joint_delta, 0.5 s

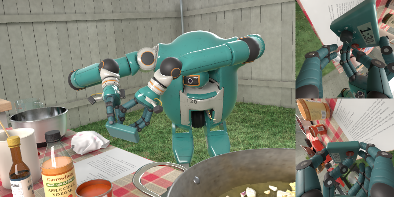R joints 42 81 -5 122 -120 68 46, 564 -329 127, 67 11 -74, -74 1 -67, 74, tips 0 -49 145, 12 42 147, -12 42 147. L joints 123 13 -84 56 -62 45 2, 531 -292 123, 0 -67 -74, 54 -63 57, 36, tips 0 27 146, 12 -25 147, -12 -26 147. Torso joints 370. Camera 1466 -148 401, -98 -7 -20, -6 99 -9

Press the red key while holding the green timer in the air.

R499500501500500500500485t500529496i500478497m500478497 L487474507452504509469501t500500500i500500500m500500500
